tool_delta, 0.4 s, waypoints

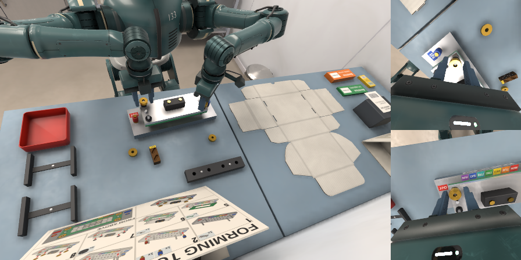R -93 505 430, 1 100 2, 91 -2 42, 36. L 111 504 446, 1 100 1, -46 1 -89, 36. Base. Camera 1440, 13 83 54, 99 -16 0

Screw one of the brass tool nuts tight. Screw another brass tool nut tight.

R500500500500500390500 L500500500500500390500 B500500500
